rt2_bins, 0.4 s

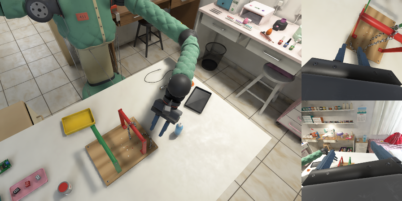R 595 -339 1371, 97 23 -7, 24 -95 21, 110. L 956 -9 907, 23 -55 -80, -92 -40 0, 34. Camera 1198 -200 1523, -50 32 -80, 50 86 3

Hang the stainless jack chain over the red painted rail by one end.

0 128 128 128 128 128 128 0 131 122 116 130 129 128 175
